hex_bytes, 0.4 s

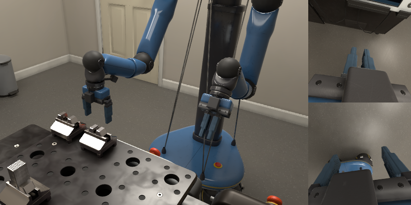R -203 550 896, 0 100 0, -86 0 52, 94. L 176 485 691, -32 78 -53, -86 0 52, 15. Camera 1277, 1 48 88, 100 -3 0

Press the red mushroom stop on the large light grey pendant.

800800800800800800000C8F8EB808802B9D810FFF
